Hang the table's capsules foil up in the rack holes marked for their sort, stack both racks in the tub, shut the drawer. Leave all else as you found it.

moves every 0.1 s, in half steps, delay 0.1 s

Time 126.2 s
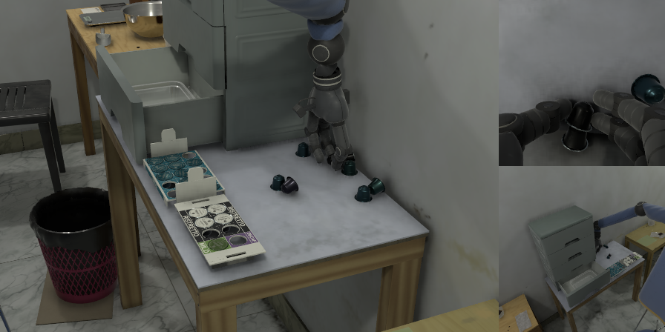C527 R548668591509599507457498590023t500477676i515522677m485522678e490535501

R496484498t500504499i500498500m500496499
R494470498i500497500
R492454494t500502500i500499500m500497499
R486452488500502500500
R474466468500506500500e506480464
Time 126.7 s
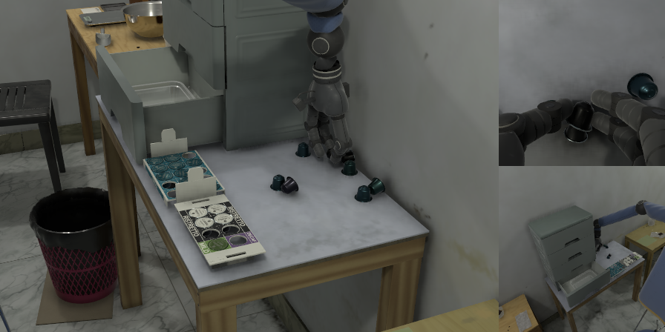C527 R547661590510599507457498590021t500478676i515520677m485522678e491530495

R462484445497510501500m500496499
R448492427497512501500i500499500
R439496416499514502500
R438496414498514504500
R438496414497514503500t500504499e491496416
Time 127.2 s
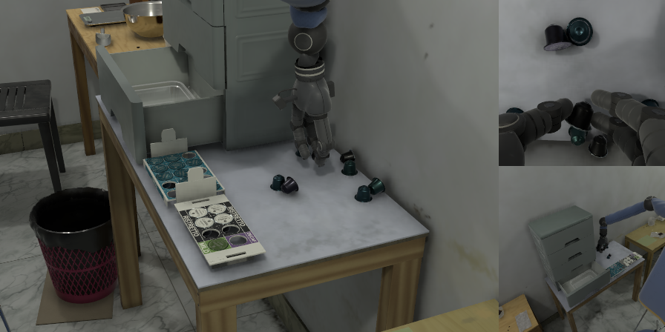C527 R534658572510599505467499594021t500478677i515520677m485522678e491528472

R436496413497514503500i500499500m500496499e489496417
R436496413498514504500t500505499m500495499e486498418
R438496414497514501500i500498500
R438496414497514501500m500494498
R438498414497514503500m500493498
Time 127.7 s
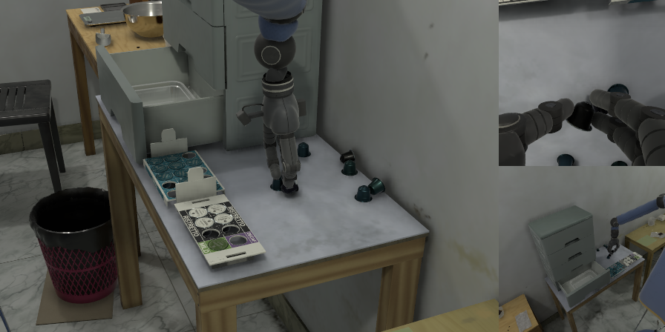C527 R517657547510599502480500598019t500479677i515518677m485522678e486526448

R439496412497514503500e475498420
R439496412497514501500e472494421
R438496414497514501500e468496420
R442496420498514504500e467500428
R449496429497512501500e470500438
